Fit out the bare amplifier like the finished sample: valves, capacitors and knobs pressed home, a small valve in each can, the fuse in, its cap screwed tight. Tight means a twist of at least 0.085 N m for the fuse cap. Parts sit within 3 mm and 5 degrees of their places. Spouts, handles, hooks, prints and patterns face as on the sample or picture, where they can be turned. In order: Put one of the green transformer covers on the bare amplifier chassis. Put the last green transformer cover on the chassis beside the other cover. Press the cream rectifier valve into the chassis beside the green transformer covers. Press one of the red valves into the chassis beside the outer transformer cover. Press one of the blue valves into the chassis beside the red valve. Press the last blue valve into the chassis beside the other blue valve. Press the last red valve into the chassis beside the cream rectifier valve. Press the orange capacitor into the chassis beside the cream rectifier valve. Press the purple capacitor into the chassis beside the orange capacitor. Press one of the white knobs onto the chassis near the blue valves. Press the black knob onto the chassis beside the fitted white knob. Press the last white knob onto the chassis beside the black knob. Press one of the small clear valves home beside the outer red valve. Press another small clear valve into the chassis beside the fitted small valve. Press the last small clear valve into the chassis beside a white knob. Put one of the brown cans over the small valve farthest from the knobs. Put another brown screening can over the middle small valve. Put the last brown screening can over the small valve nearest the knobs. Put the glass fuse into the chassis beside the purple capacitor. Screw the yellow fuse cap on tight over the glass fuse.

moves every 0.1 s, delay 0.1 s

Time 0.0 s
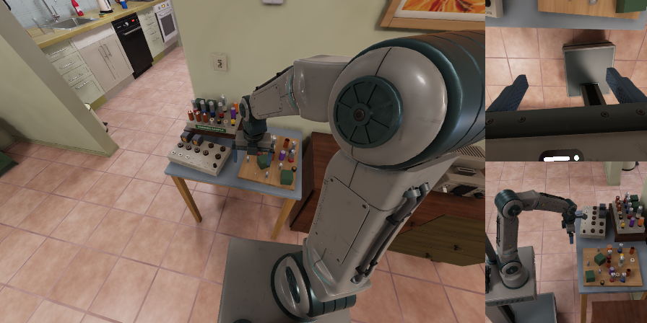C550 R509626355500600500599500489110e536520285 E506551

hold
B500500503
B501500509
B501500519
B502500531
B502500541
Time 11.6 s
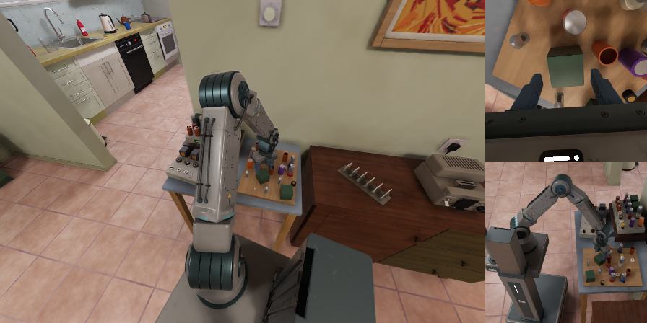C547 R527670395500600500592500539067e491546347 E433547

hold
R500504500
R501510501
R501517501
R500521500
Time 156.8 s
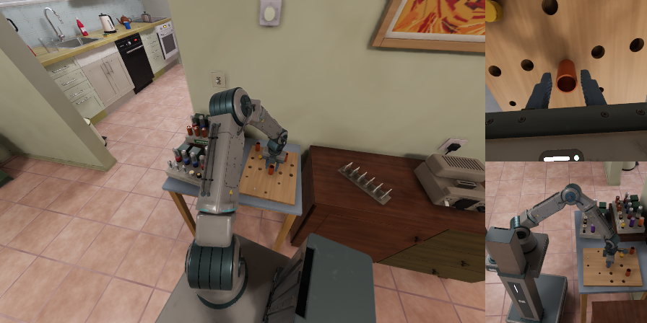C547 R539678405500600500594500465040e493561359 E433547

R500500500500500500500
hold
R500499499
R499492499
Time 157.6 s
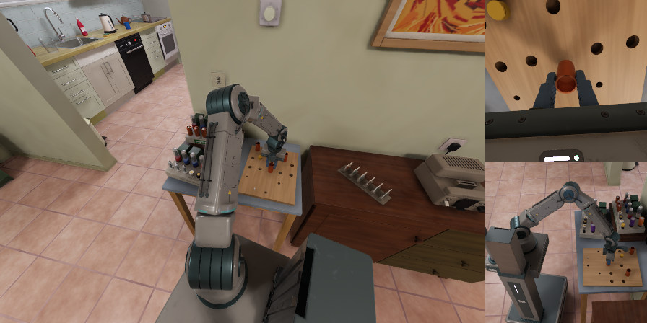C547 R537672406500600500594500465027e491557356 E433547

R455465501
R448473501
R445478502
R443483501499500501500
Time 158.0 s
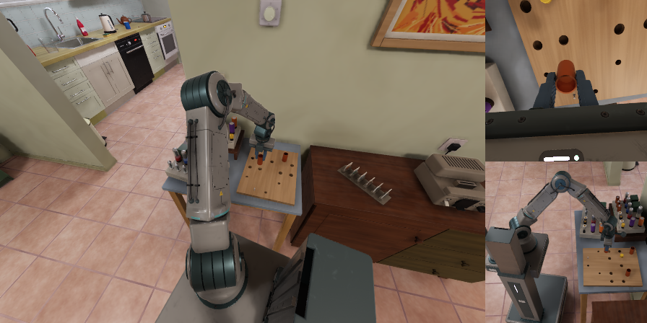C547 R520657406500600500594500465027e479547348 E433547

R442486501
R442488501
R442488501e470494485
R443489501
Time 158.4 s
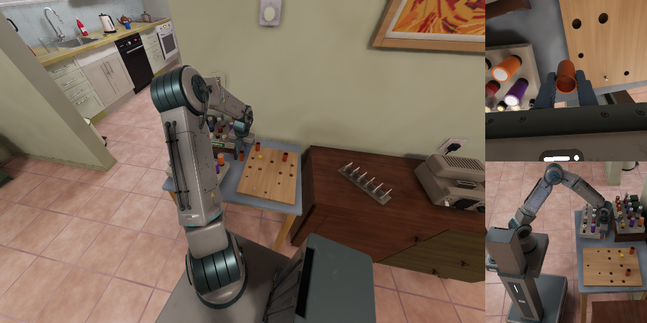C547 R497651407500600500594500465027e467542341 E433547

R442489501
R442489501
R442488501
R442489502
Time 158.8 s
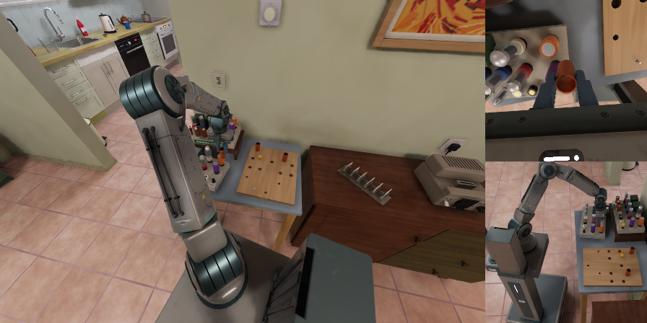C547 R473647407500600500594500465027e456541335 E433547

R443489502
R442489501
R442489501
R442490501
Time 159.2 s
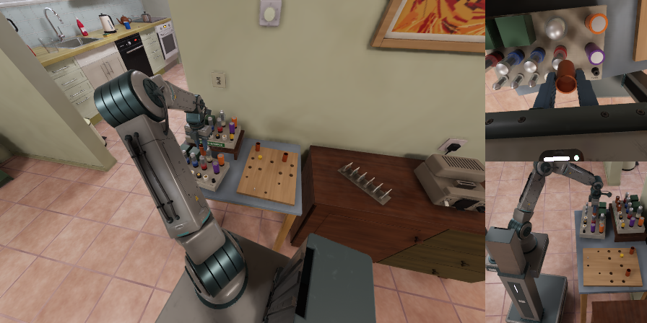C547 R449642407500600499594500465027e447541330 E433547

R442492501
R441495501
R442500501
R447509501
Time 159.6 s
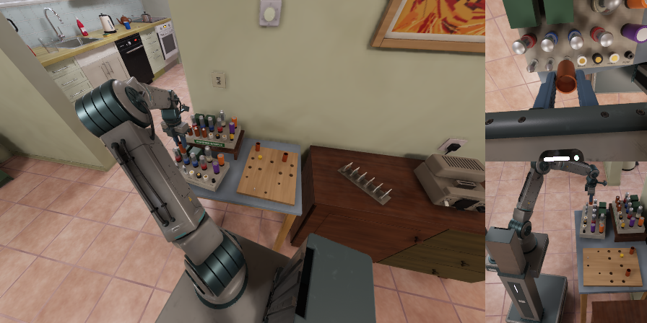C546 R425639408500600499594500465027e438545328 E433547

R454519501
R467528500
R480533500e483521506
R492528500
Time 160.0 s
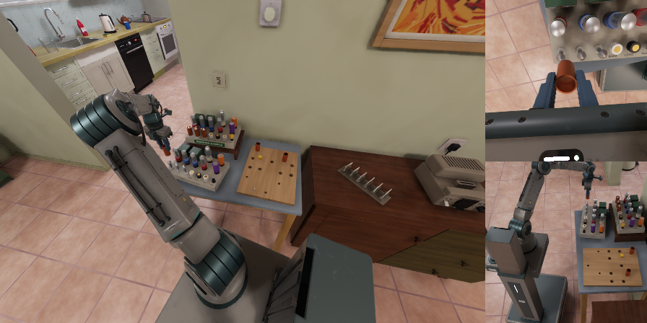C547 R406646408500600499594500465027e430554330 E433547

R497519501
R501508501
hold
hold
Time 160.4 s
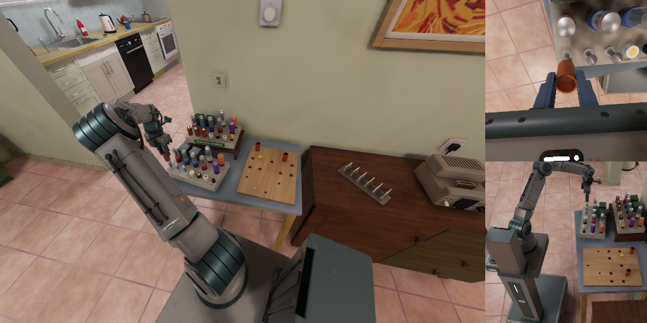C547 R404654408500600499594500465027e426558332 E433547

hold
R500503500500500499500
R501507500501500499500
R500511500
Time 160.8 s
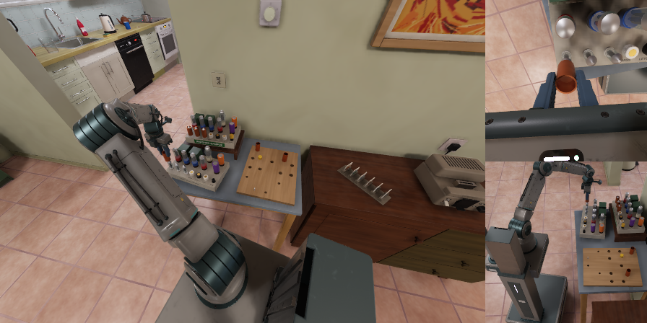C547 R404655408500600500594500465027e426558332 E433547

R500512500
R500517500
R500522500
R500524499
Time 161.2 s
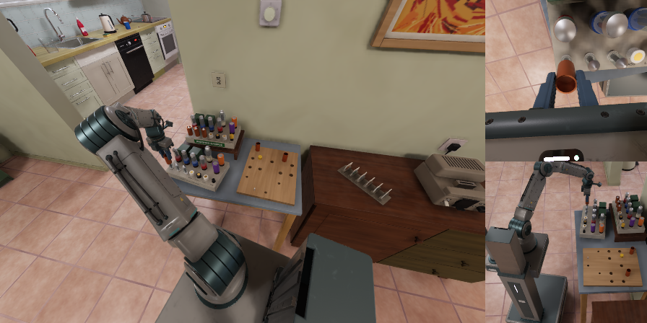C547 R404661408501600500594500465027e425560333 E433547

R500522500
R501518500
R500513500
R500509500
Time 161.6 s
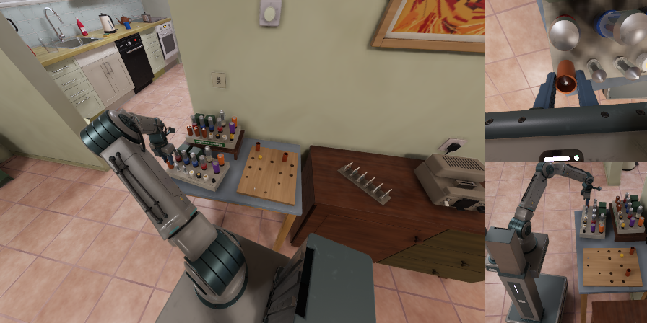C547 R404670408500600500594500465027e424565335 E433547

R500507500
R500508500
R500509500
R500509500
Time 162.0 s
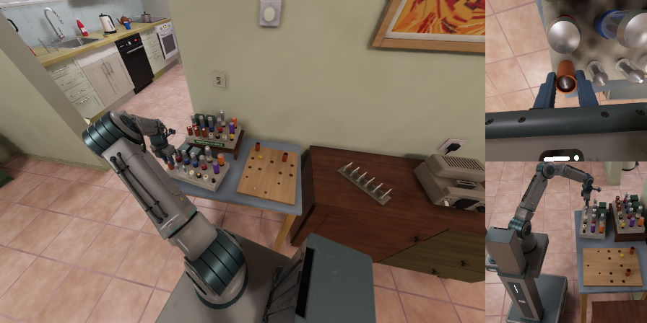C546 R404671408500600500594500465027e423566336 E433547

R500510500
R500511500
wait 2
R500508500
R500505500
R500502500
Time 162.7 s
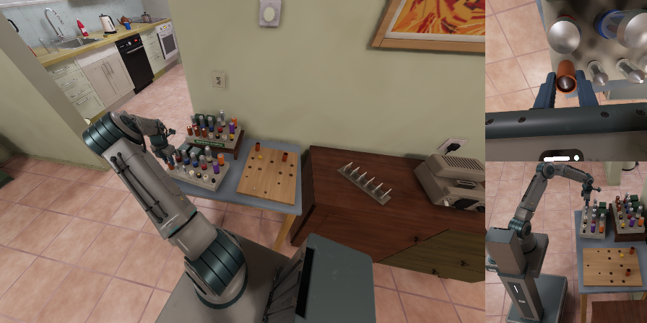C546 R404671409500600500594500465027e423566336 E433547

R500499500
hold
hold
R500499500500500500510
R500499500500500500508
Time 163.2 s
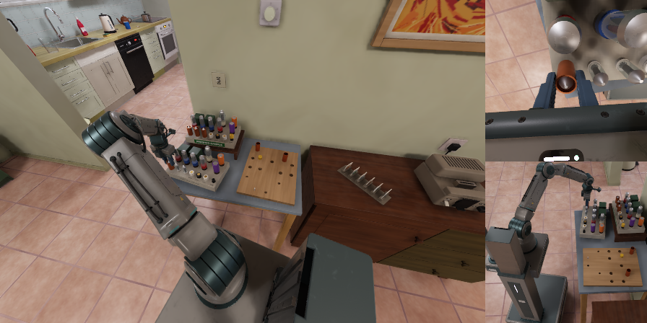C547 R404671408500600500594500465027e423566336 E433547

hold
hold
R500496500
R500489499
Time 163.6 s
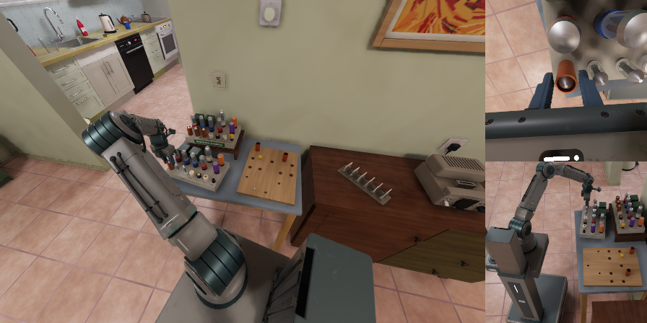C547 R404671408500600500594500465035e423566336 E433547

R501477500
R504465501
R512459505
R525460509
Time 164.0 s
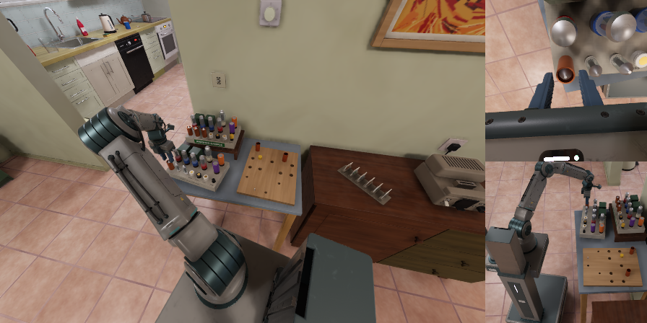C547 R405662408500600501594500465035e425561334 E433547

R538468514
R547478517
R551487519
R553494520
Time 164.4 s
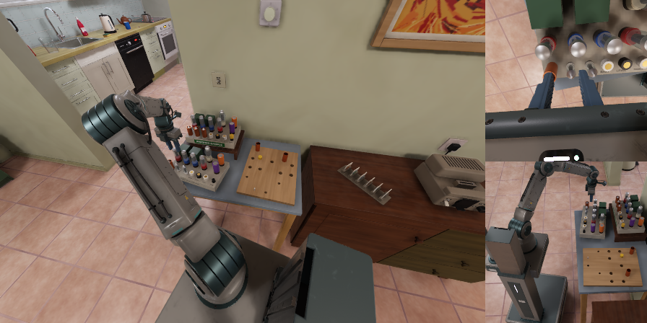C546 R418649414500600501594500465035e433554334 E433547

R554498521500500500505
R555501520
R555502520
R555503520e521507520
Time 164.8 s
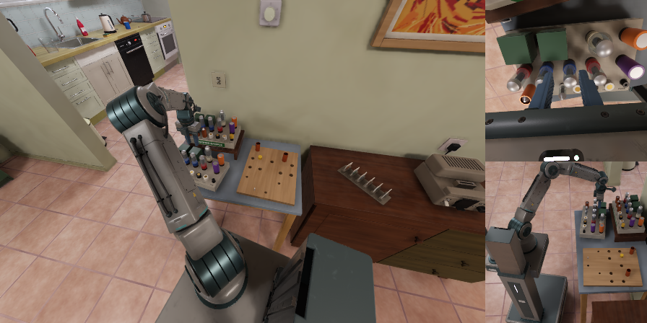C547 R440647422500600500594500465035e443553341 E433547

R554503520
R554502520
R554502520500500500500
R555502521
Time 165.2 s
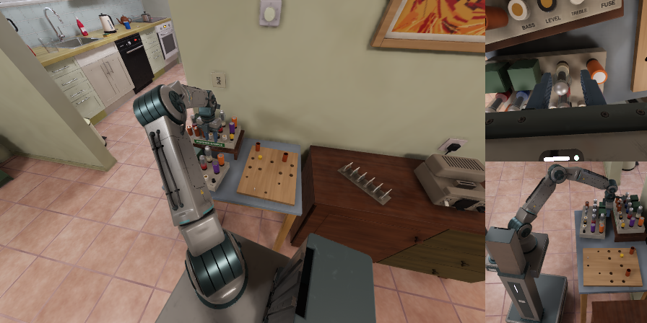C547 R463648430500600500594500465040e453556349 E433547

R554503520
R554503520
R554503520
R555504521
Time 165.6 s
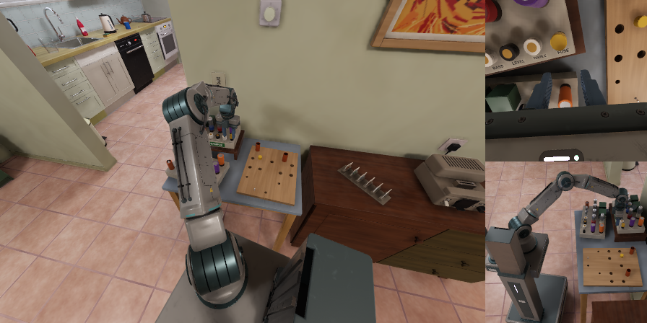C547 R485649438500600500594500465040e465562358 E433547

R554508520
R553512519
R549519518
R545526517
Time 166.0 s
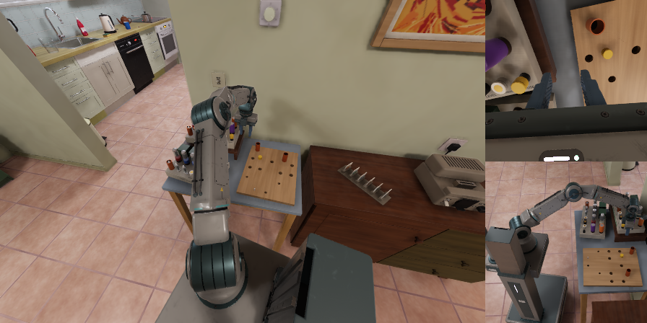C547 R508652447500600500594500465040e480572366 E433547

R535533513500500500500
R523537508
R511533504
R504523502
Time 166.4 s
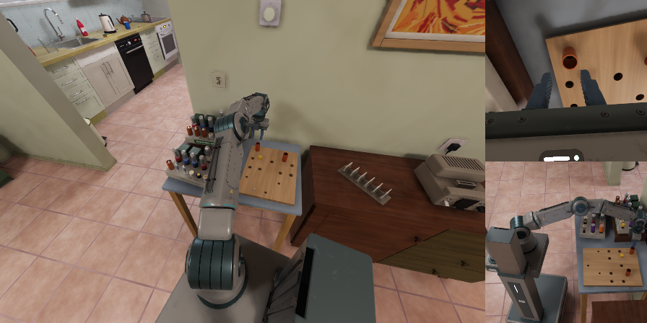C547 R522665452500600499594500465040e493588371 E433547

R501513501
hold
hold
hold
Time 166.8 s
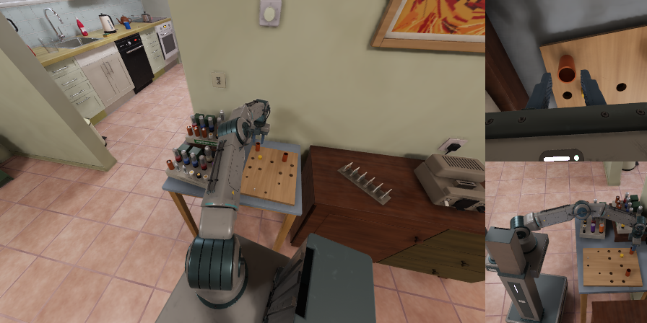C547 R524672453500600500594500465040e494592372 E433547

hold
R500503500
R501507499
R501513499
R500516500
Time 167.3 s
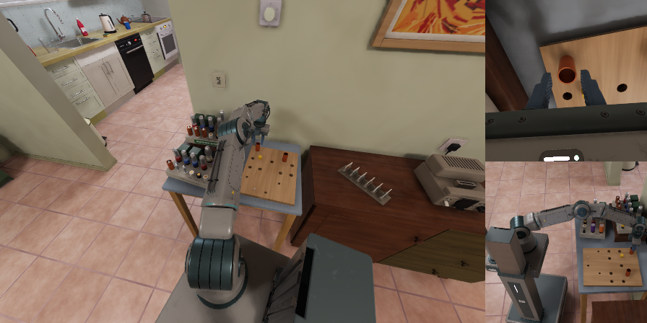C547 R524673453500600500594500465040e494593372 E433547

R500514500
R500508500
R500503500
hold
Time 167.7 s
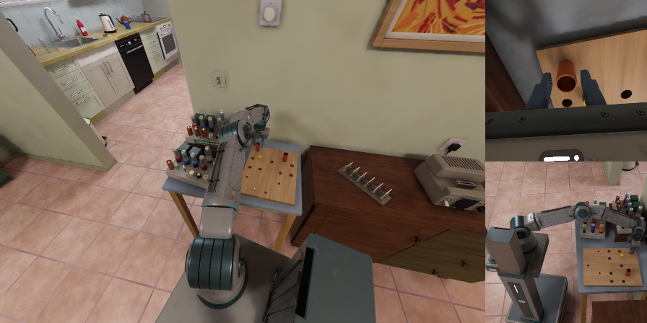C547 R524678452500600500594500465040e495596373 E433547

hold
hold
R500500499500500500460
hold
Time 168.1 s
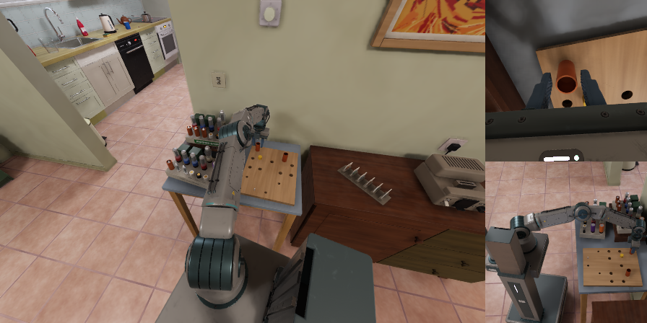C547 R524679453500600500594500465040e495596373 E433547

hold
hold
R500499500
R500493500
R498484500
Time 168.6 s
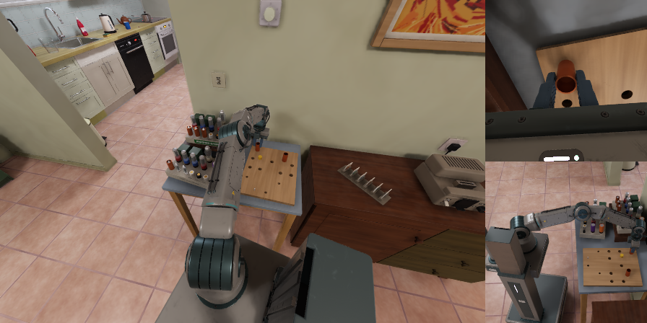C547 R524679452500600500594500465027e494596373 E433547

R494471498
R488461495
R478456490e476462491
R469457487
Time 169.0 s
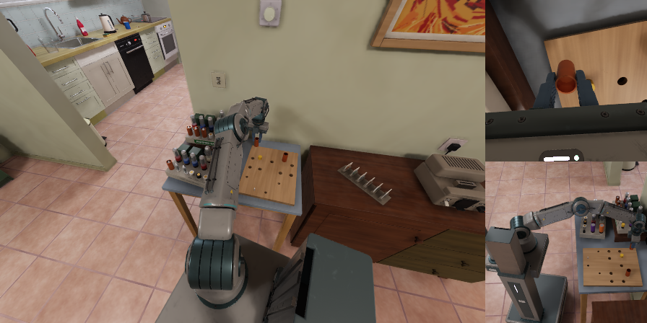C547 R521666451500600500594500465027e492588371 E433547

R462463484
R458469481
R454475479
R452479479
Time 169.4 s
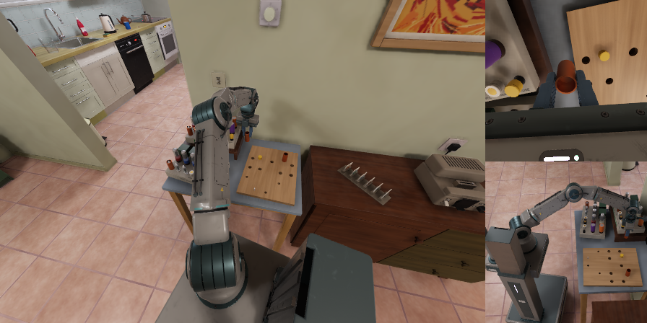C547 R505652444500600500594500465027e479571365 E433547

R451483479
R451486478
R449488477
R449489477
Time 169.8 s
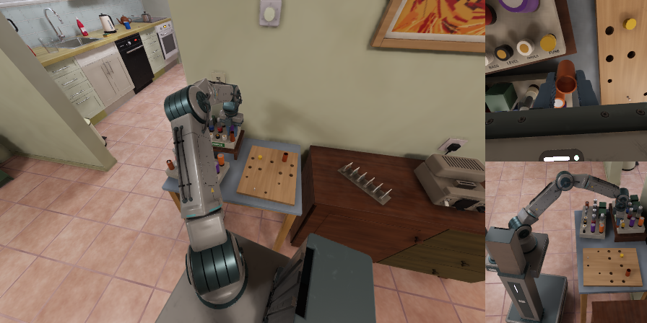C547 R484645435500600500594500465027e466559356 E433547

R450489478
R450490478
R449490477
R449490477
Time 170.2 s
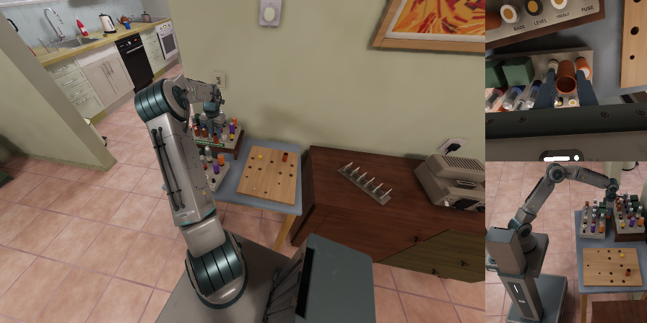C547 R464641426500600500594500465027e455551346 E433547

R450490477
R450491478e478493478
R449493478
R449496477
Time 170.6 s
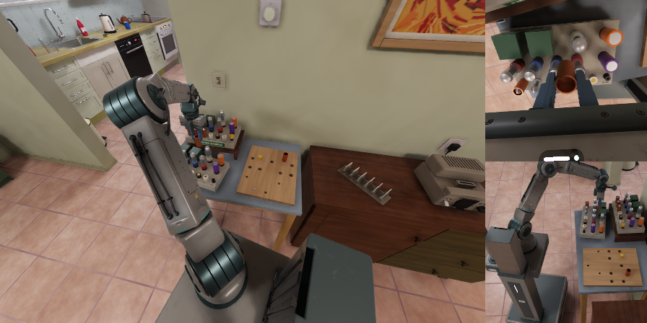C547 R443637417500600500594500465027e446546336 E433547

R450501477
R451506479
R457516482
R466525485
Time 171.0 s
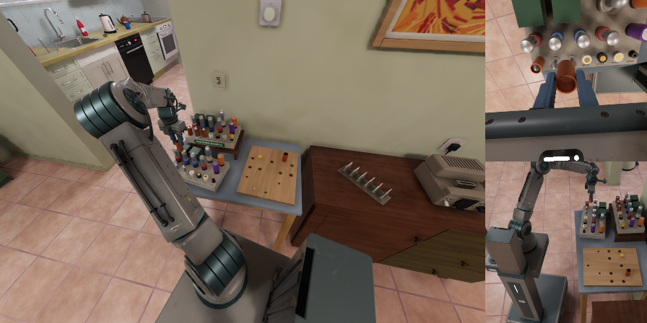C546 R422638408500600500594500465027e438545328 E433547

R479532490
R489534495
R496528498
R500517500
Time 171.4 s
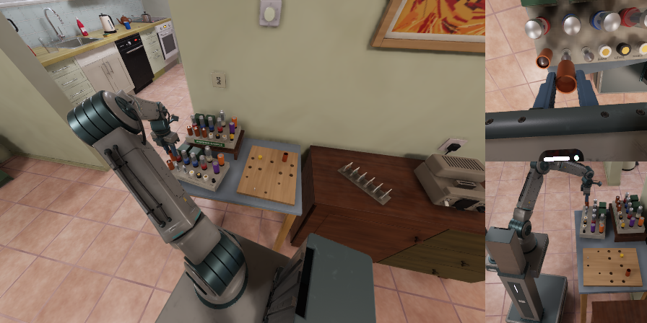C547 R414651404500600500594500465027e432550328 E433547

R501507500
hold
R500500500
R500500500
hold
R500504500
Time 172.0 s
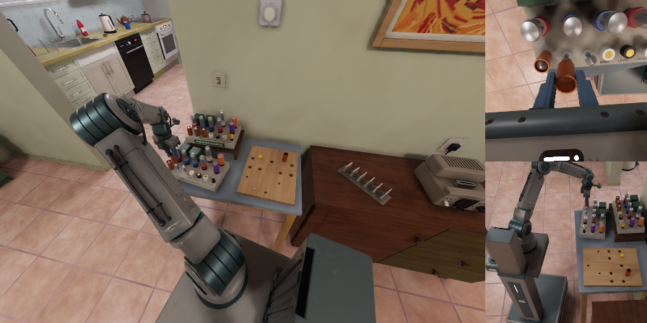C547 R414654404500600500594500465027e431552329 E433547

R501507500
R501510500
R501512500
R500517500
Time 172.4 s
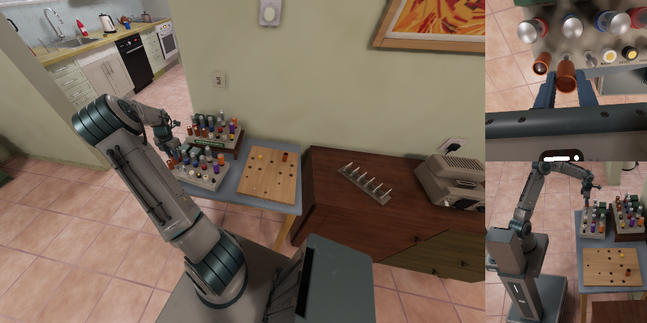C547 R414657404500600500594500465027e431553330 E433547

R500521500
R500523501
R500523500
R500519500
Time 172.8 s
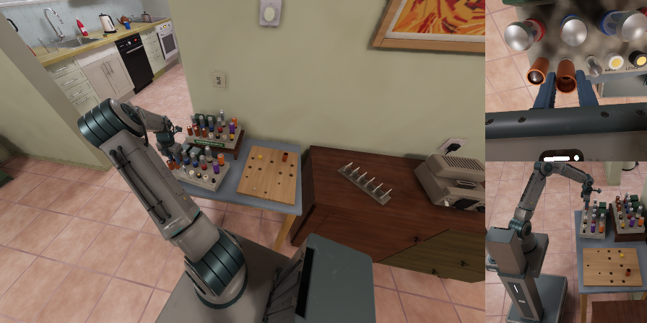C547 R415666404500600500594500465027e429556333 E433547

R500514499
R500509500
R500507500
R500507500
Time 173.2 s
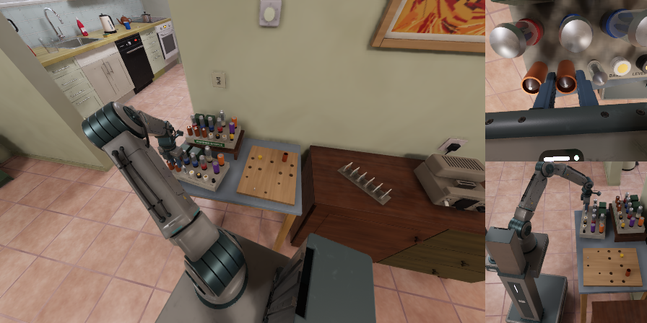C546 R414671404500600500594500465027e428559335 E433547

R500508500
R500509500
R500511500
hold
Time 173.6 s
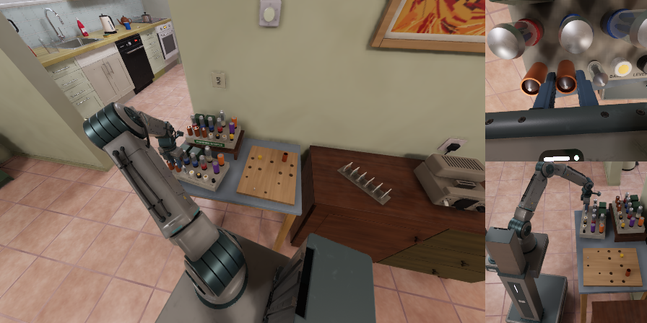C546 R414671405500600500594500465027e428560336 E433547

hold
R500508500
R500505500
R500502500
R500499500
hold
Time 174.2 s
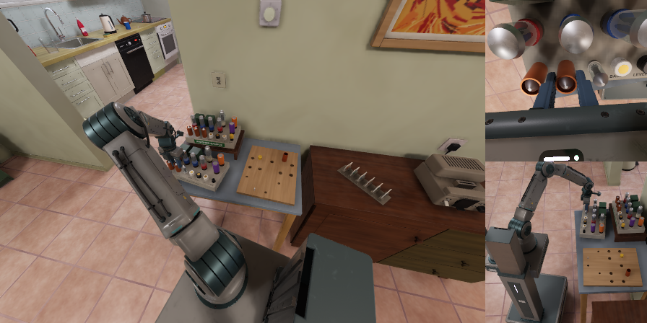C546 R414671404500600500594500465027e428560335 E433547

hold
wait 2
R500499500500500500510
R500499500500500500508
hold
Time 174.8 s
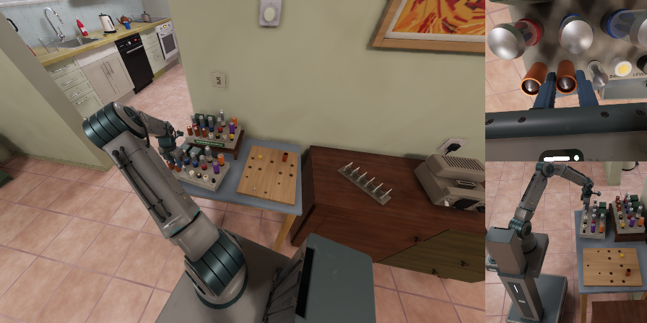C547 R415671404500600500594500465037e428559335 E433547

hold
R500496500
R500489500
R501477500
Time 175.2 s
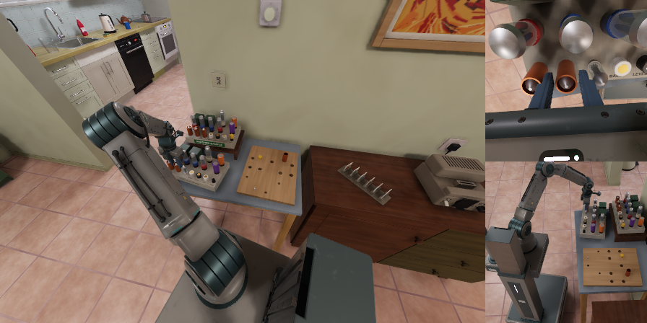C547 R415671404500600500594500465035e428559335 E433547

R503465500e504485488
R508458501
R515459503
R527465505
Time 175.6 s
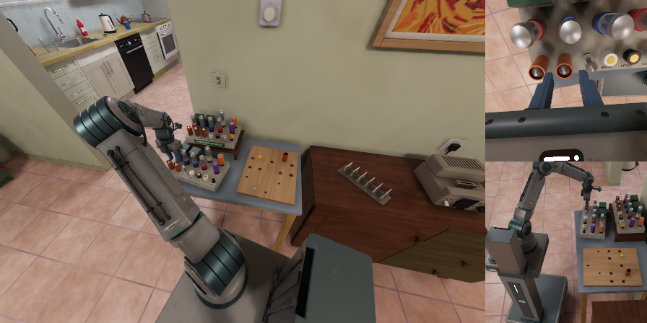C546 R416658404500600500594500465035e430553331 E433547

R539473507
R546482508
R552490509
R554497510
